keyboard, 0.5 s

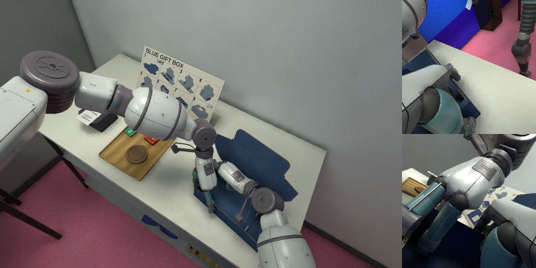R 120 841 418, -29 87 39, -51 -49 71, 37, tips 22 18 143, 23 95 145, 9 54 92. L 43 846 371, -19 98 9, -51 -18 84, 48, tips 22 -52 151, 30 -160 130, 4 -79 156. Camera 883, 5 80 60, 100 -7 0

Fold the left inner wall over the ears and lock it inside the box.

R> x1 index -1 4 0 middle 0 1 1 L> a2 w1 thumb -2 9 5 middle -4 10 1
